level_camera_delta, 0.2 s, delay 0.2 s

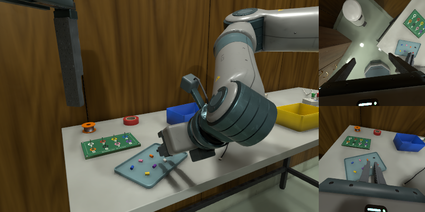R 14 242 448, -36 59 72, 89 0 45, 15. L -147 69 222, 0 100 0, 31 0 95, 128. Camera 287, -1 28 96, 100 2 0

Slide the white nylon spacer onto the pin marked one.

R500503501502500501500 L500500500500500500500
